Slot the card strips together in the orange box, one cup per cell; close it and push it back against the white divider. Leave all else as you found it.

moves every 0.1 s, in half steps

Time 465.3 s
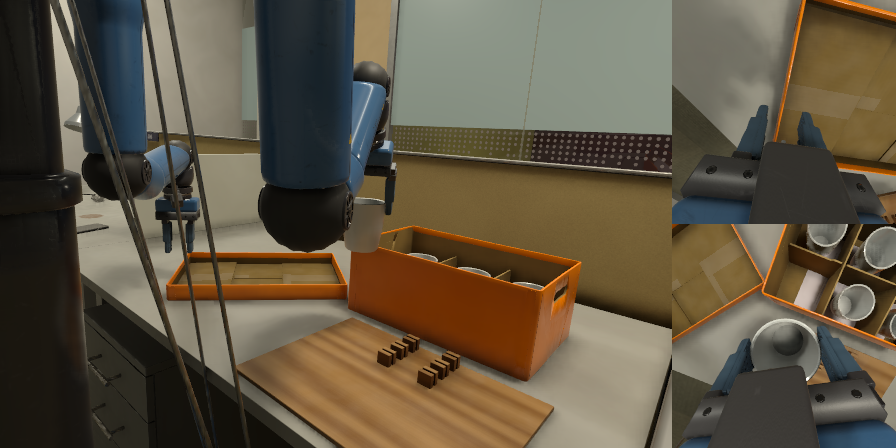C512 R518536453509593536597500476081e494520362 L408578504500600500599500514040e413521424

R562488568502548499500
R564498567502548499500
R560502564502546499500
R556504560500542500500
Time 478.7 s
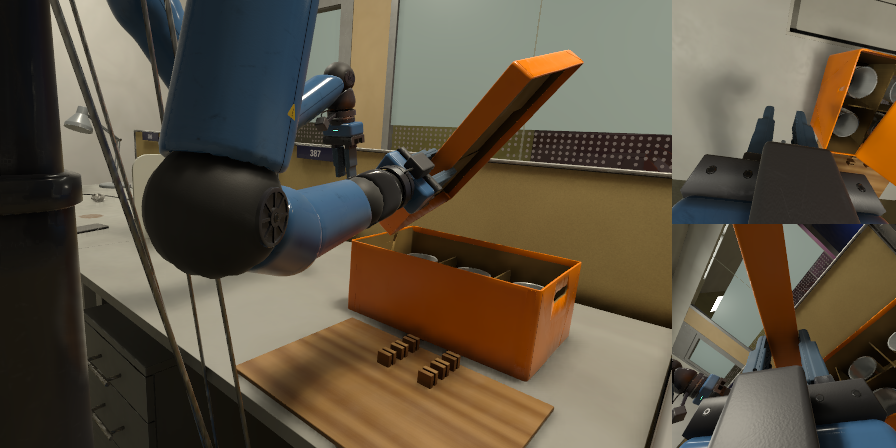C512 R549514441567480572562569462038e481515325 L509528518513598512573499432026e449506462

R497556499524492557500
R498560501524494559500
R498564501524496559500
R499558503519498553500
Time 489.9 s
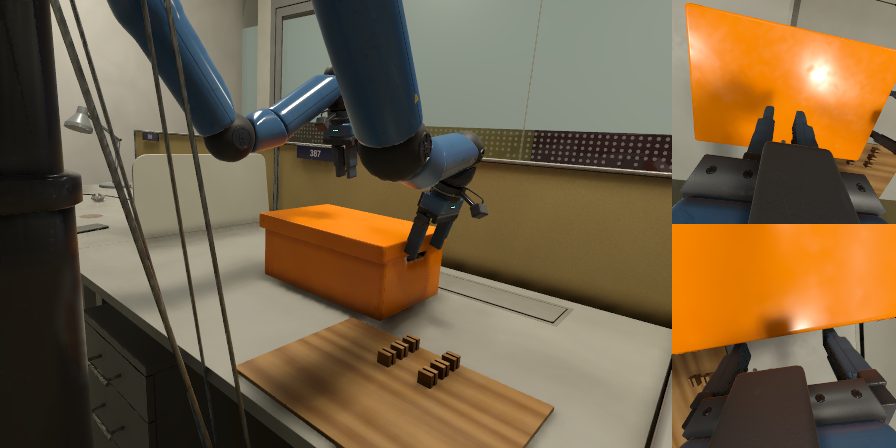C512 R550562479477595521568500574094e521504398 L509528518513598512573499432026e449506462

R425500570510500511500
R425498570510500511500
R425500570509500509500
R425500570508498507500
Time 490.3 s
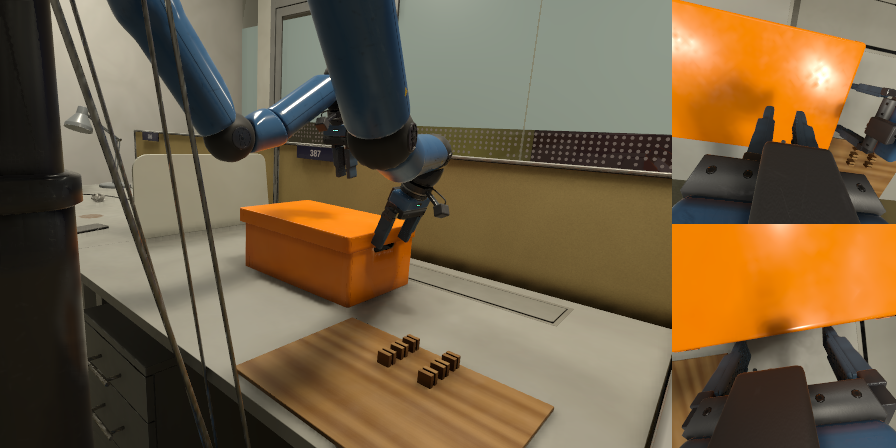C512 R534563494471592527568500573094e517501405 L509528518513598512573499432026e449506462

R427500569509498509500
R427498569511500508500
R428498566511500508500
R439500557508500507500
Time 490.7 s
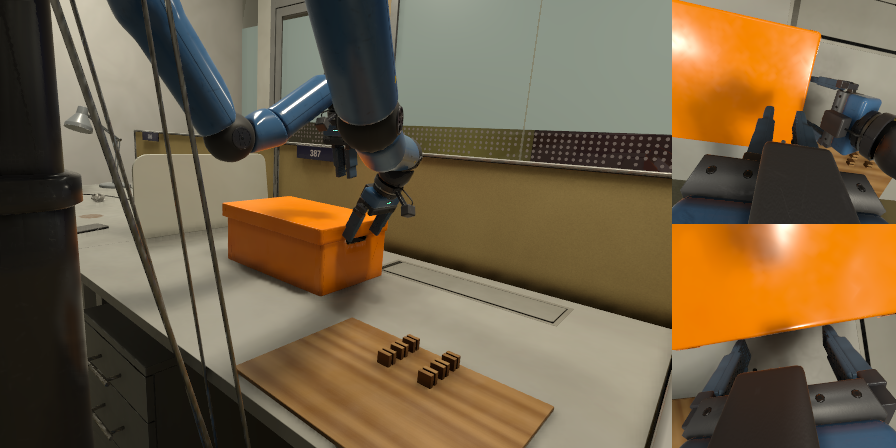C512 R518563508465588532568500573094e513495414 L509528518513598512573499432026e449506462

R455498544504500505500
R474498524504500503500
hold
R500502500
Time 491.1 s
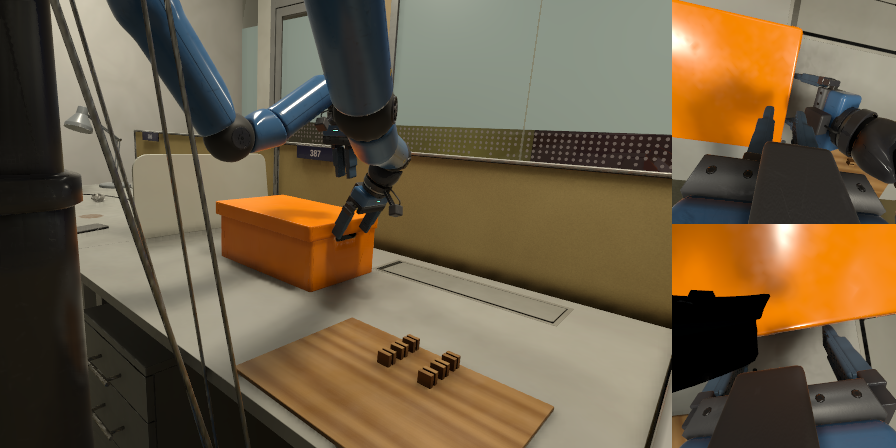C512 R513562512464587534568500573094e512491418 L509528518513598512573499432026e449506462

hold
hold
R520498477
R539494452
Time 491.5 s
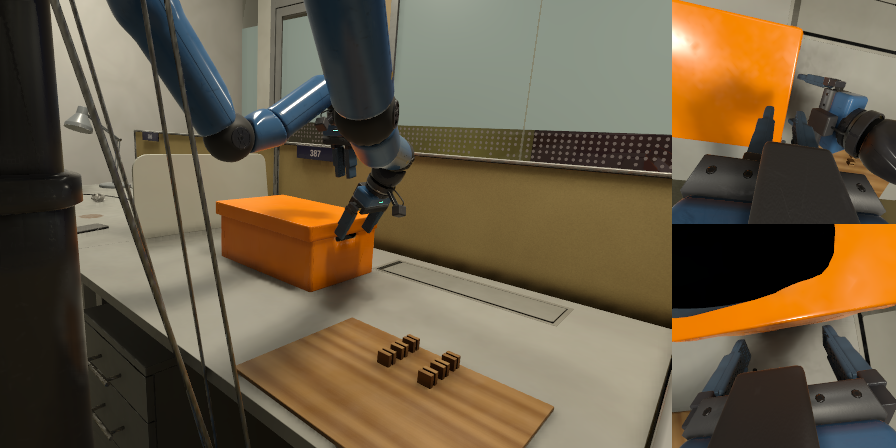C512 R516562509464587534568500573094e512493417 L509528519513598512573499432026e449506462

R545488427
R544480407 L500500496503500501540
R542476399 L493510490508494503540
R540476400 L485524483513486505540
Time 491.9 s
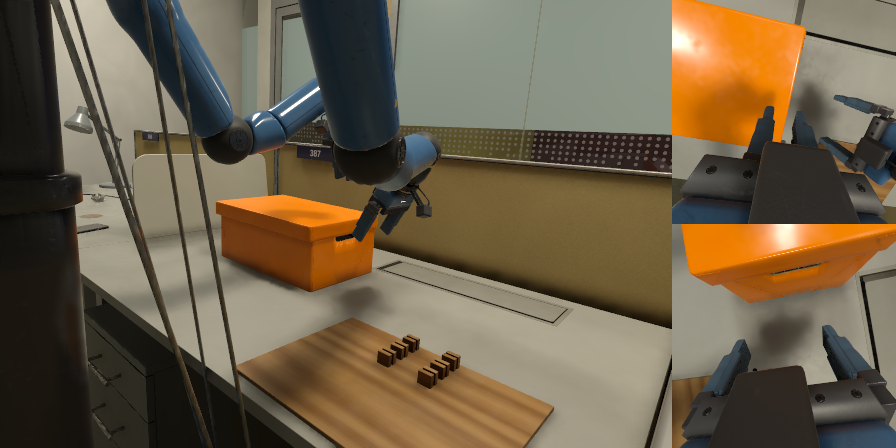C512 R526558490464587535568499573094e513506400 L508530517511598516576503434026e449507460

R539476401 L477540471524478508540
R536476405 L468554462532472511540
R530480421 L461562457537466513540
R523486442 L458566451541462516534
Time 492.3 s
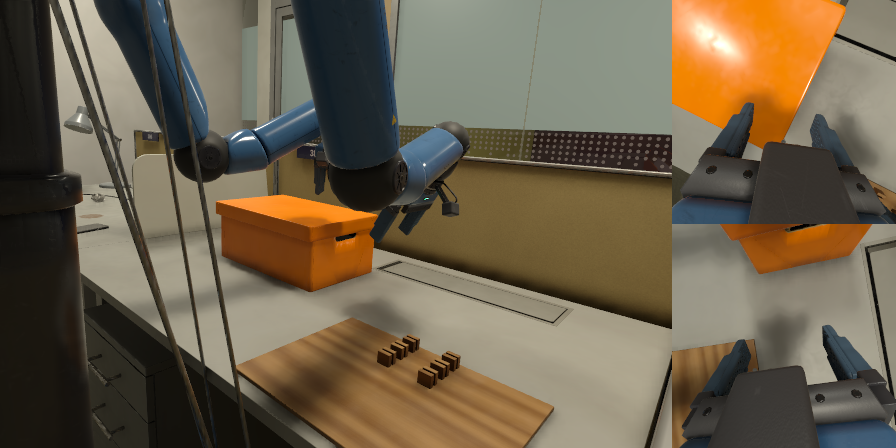C512 R533553471464586535568499573094e512513385 L501542508495591541587524457082e441514446

R512494470 L458566450543462515500
L458566450540464514500
R500500500 L460560455537466513500
L465550461532470511500
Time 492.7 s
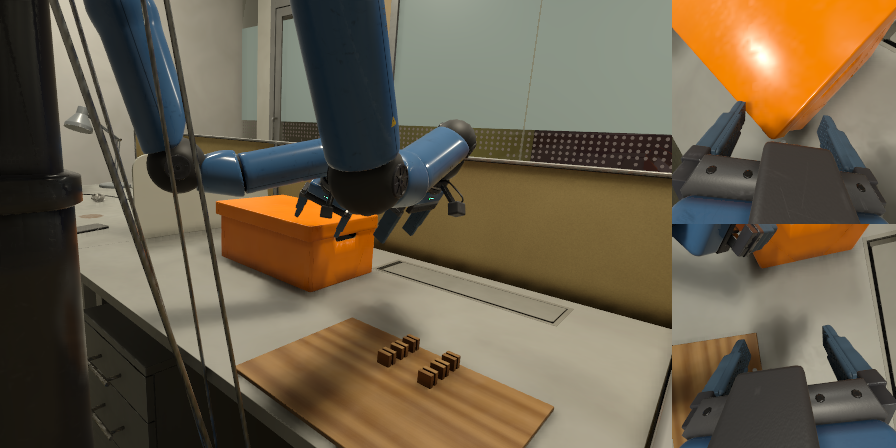C512 R534553469464587534568500573094e512514383 L492556498472573562590542491094e433518435

L474536470522478509500
L483522479514486506500
L492510488507492501500
L498504496502498499500
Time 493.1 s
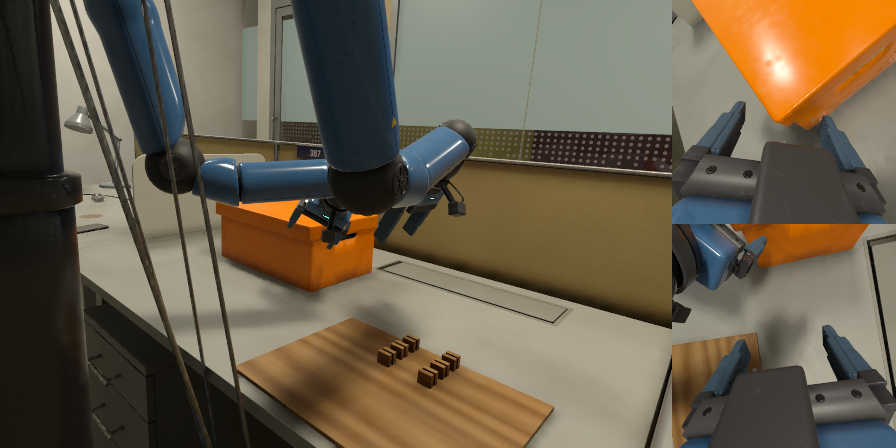C512 R534553469464587534568500573094e512514383 L489560494464566566589545504094e434518433

hold
hold
R500500500
R500510500e501510502 L500510500e500512500
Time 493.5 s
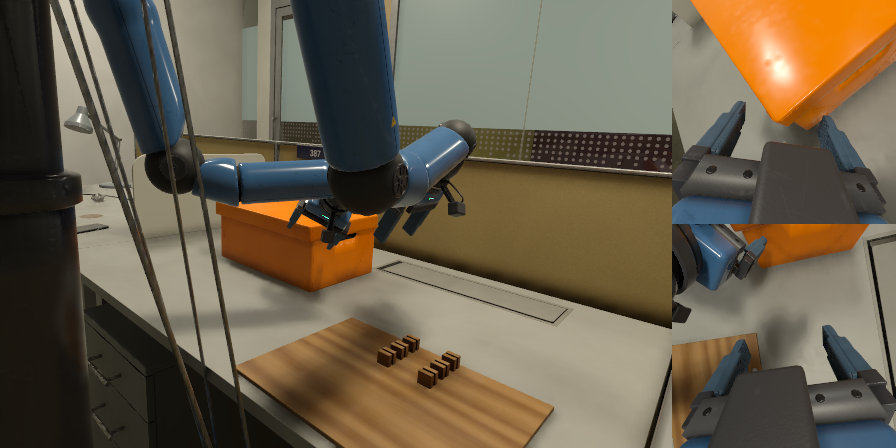C512 R534553469464587534568500573094e512514383 L489561494464566566589545504094e433518433

R500526500e501526502 L499524498e500528500
R500534500e501536502 L500534500e500538500
R500532500e501534502 L500532500e500536500
R500520500e501522502 L500520500e500522500
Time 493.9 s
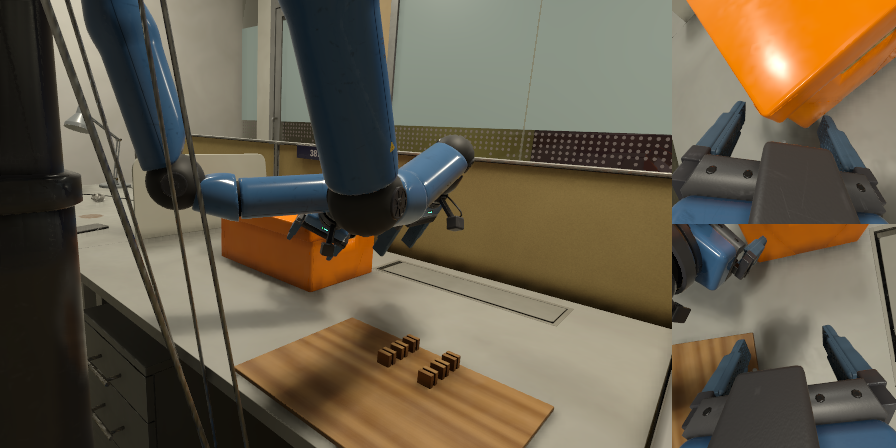C512 R534560469463587534568500573094e512521383 L489568494464566566589545504094e433525433

R500506500
hold
hold
hold
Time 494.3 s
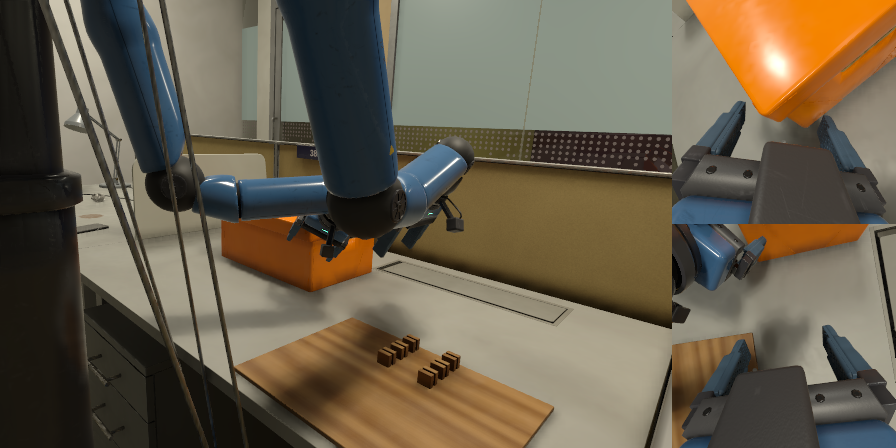C512 R534560469464587534568500573094e512521383 L489568494464566566589545504094e433526433

hold
L497500521
L493500541
L492500542
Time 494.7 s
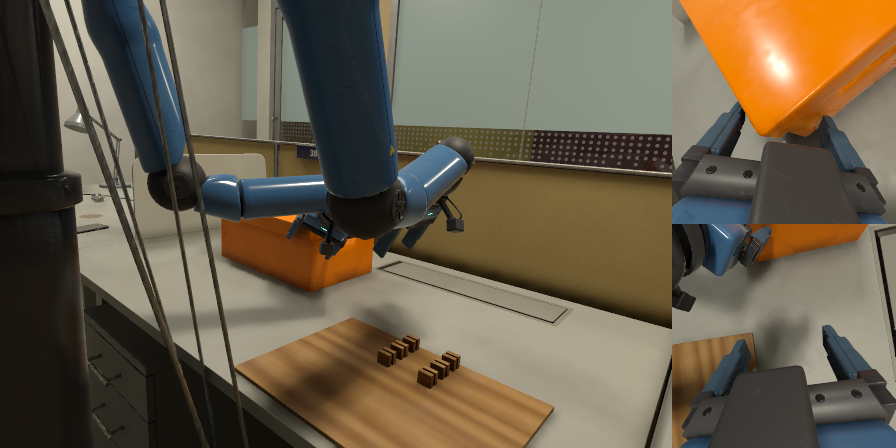C512 R534560469464587534568500573094e512521383 L488568499464566566589545504094e434526434

L489500537
L482500540503498501500
L474500551
L471500572505498502500
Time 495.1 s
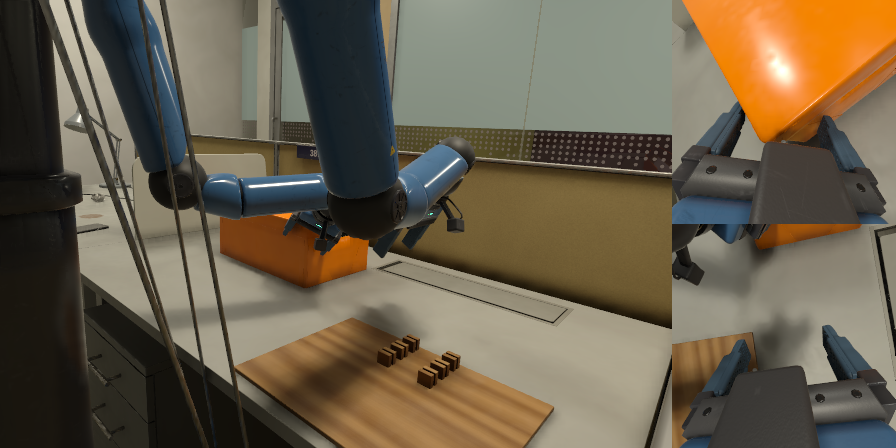C512 R535560469464587534568500573094e512521383 L484568509463566566589545505094e433526436

L471500587507500501500
L473500595507502501500
L474500597
L475500595505502502500
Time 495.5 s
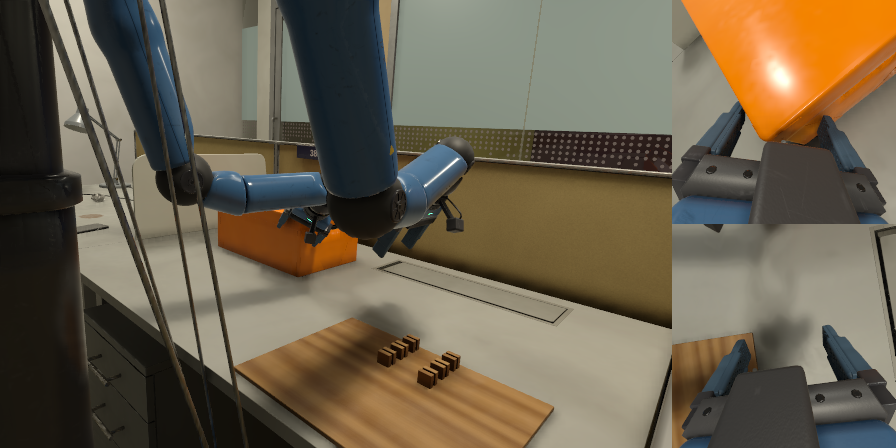C512 R534560469464587534568500573094e512521383 L478568530464563569589545505094e434525442

L477500594507502501500
L477500594507502501500
L477498594506502499500
L477498594506502499500
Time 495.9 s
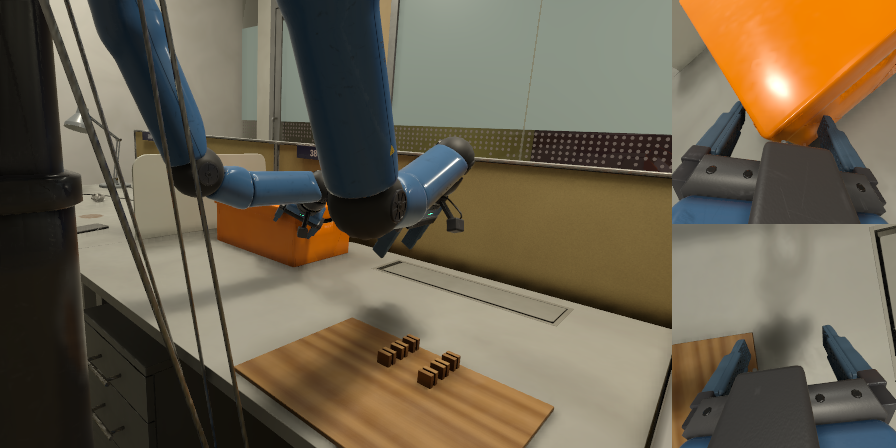C512 R534560469464587534568500573094e512521383 L473568550465560572589545506094e437522450

L477500594507502501500
L477500594505504502500
L476500592505504502500
L477498589504502500500
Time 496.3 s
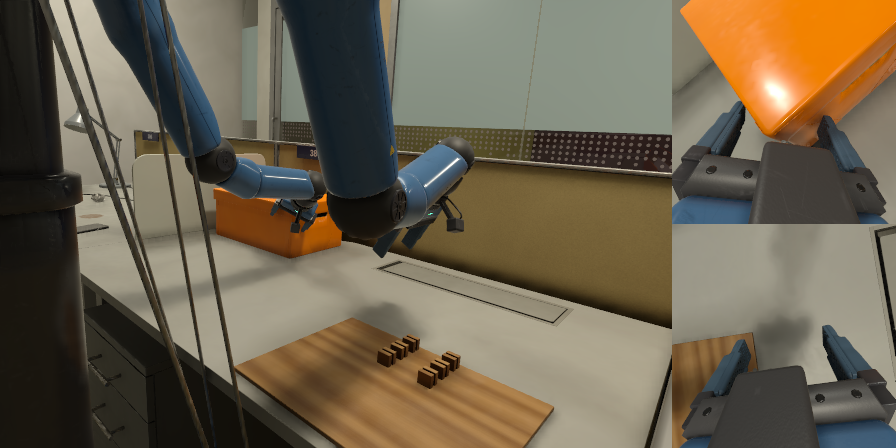C512 R534560469464587534568500573094e512521383 L467568570467556576589546505094e440517462

L477498585504502500500
L479498570
L482500553
L485500538
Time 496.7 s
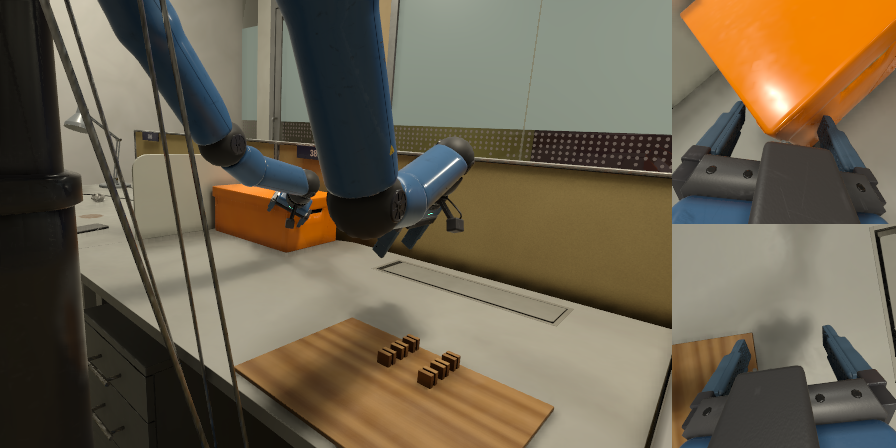C512 R534560469464587534568500573094e512521383 L463568584467555577589545505094e443509474

L486500527
L487498524
L490500525
L493500517
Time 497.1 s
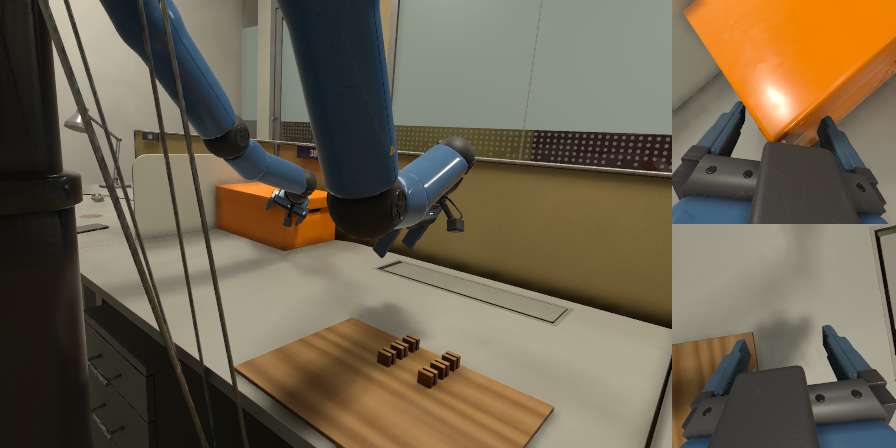C512 R535560469464587534568500573094e512521383 L462568588468555577589545504094e443505479

hold
hold
hold
hold
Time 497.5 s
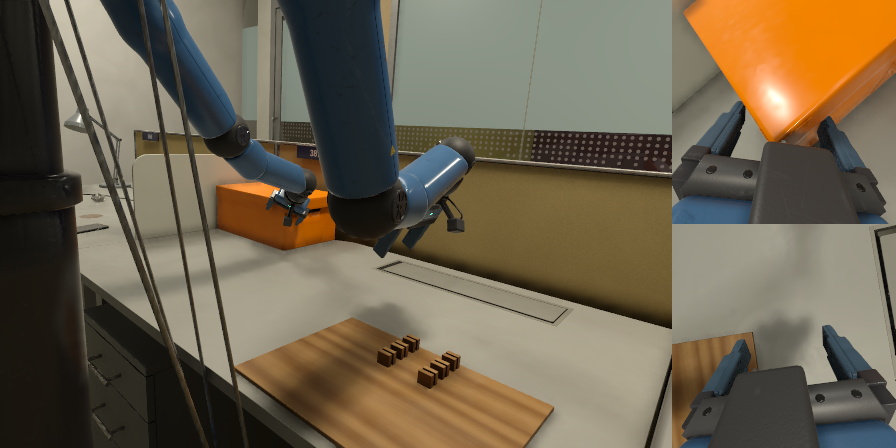C512 R535560469464587534568500573094e512521383 L462568589468555577589545505094e443505480

hold
hold
L502500486
L508500461
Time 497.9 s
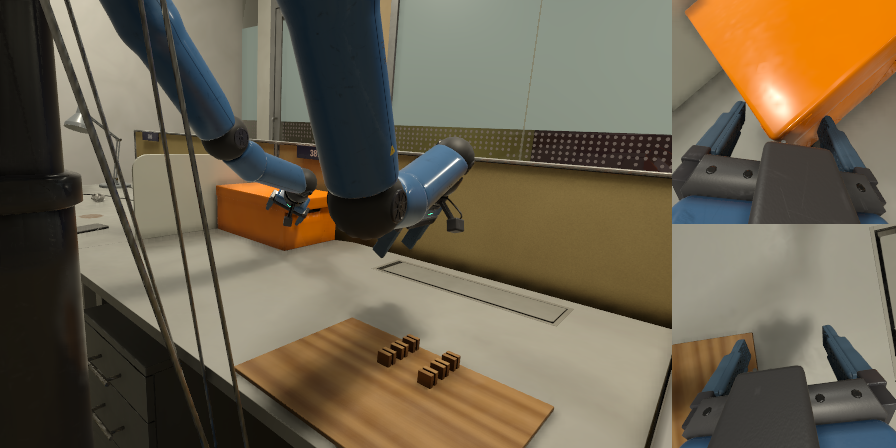C512 R534560469463587534568500573094e512521383 L462568587468555577589545505094e443506479

L507500432499498498500
L498492419497500495500
L476484418494502487500
L459478424489504481500
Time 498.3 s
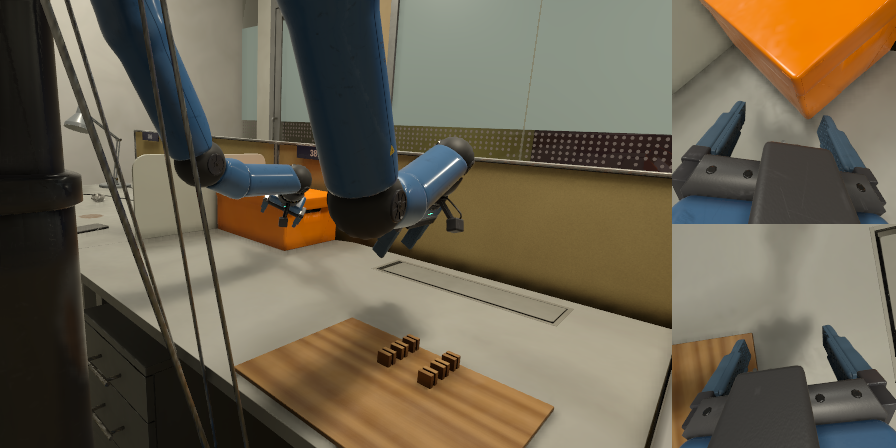C512 R534560469463587534568500573094e512521384 L459566570472560575592539503094e435519462

L449476427485506478500
L446474426484506477500
L444472423483506475500
L444470421483506475500
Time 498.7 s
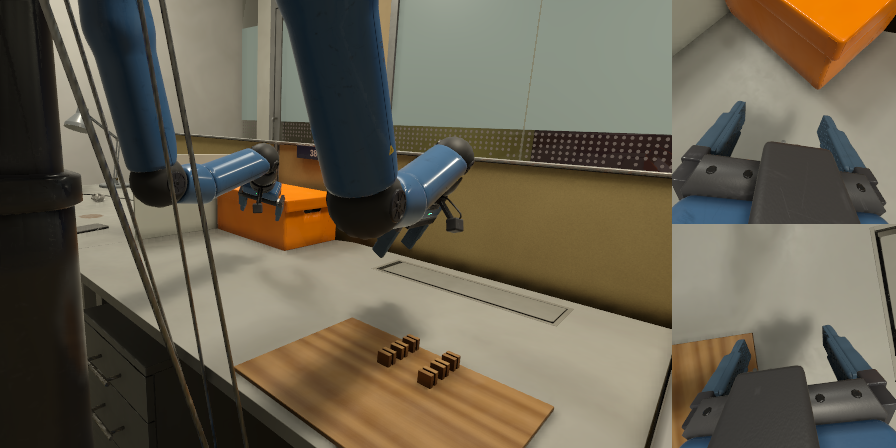C512 R534560469463587534568500573094e512521383 L448560553488573568598521494094e421526444

L444470421483506475500
L446470422486506476500
L454474433488504479500
L465482450488502484500
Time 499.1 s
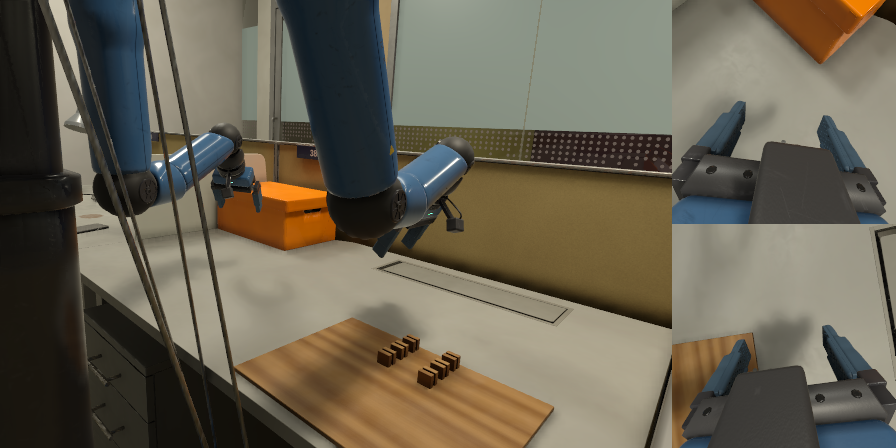C512 R534560469464587534568500573094e512521383 L437554538504580560599503490094e414528429

L480490472493502490500
L493496490
L499500498
hold
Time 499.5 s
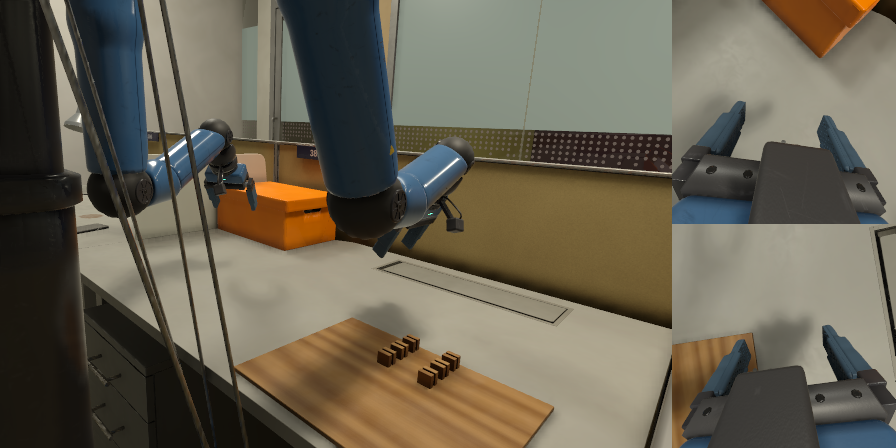C512 R534560469464587534568500573094e512521383 L435553535506581559599500489094e413528426

hold
hold
hold
hold
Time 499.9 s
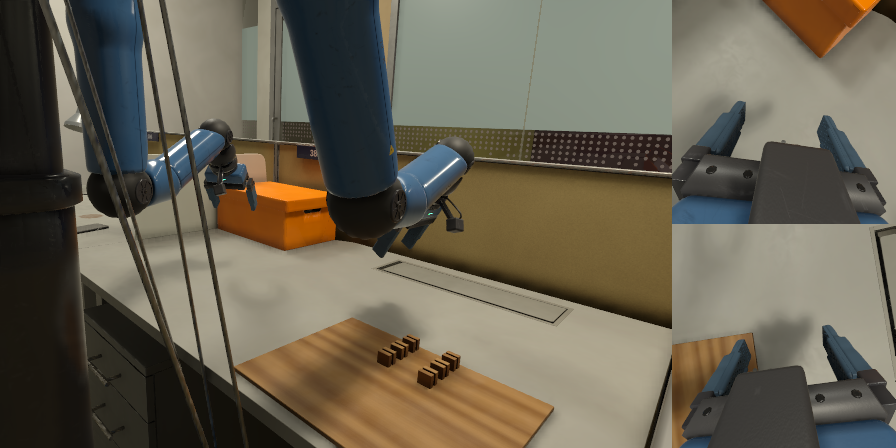C512 R534560469464587534568500573094e512521383 L435553535506581559599500489094e413528426

hold
hold
hold
hold
